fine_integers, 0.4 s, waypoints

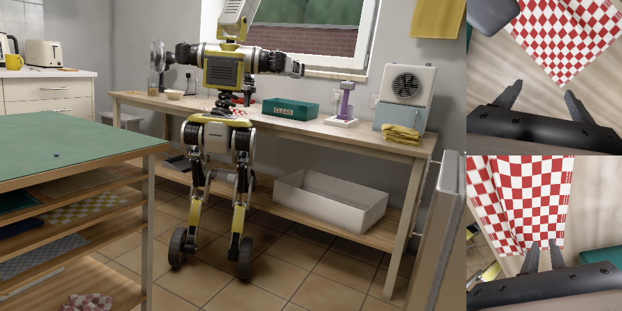R 437 -62 832, 0 0 -100, 92 -39 0, 21. L 582 50 896, 6 -2 -100, 6 100 -2, 84. Base. Camera -1658 -289 1121, 95 13 -28, 16 -98 8
43738,-6174,83231,26142,17377,10,2072,58161,4967,89611,845,30756,-335,8385,0,0,0

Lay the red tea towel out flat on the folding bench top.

43870,-7277,79425,26155,17359,8,2072,58161,4973,89604,844,30757,-335,8385,-10,-10,0
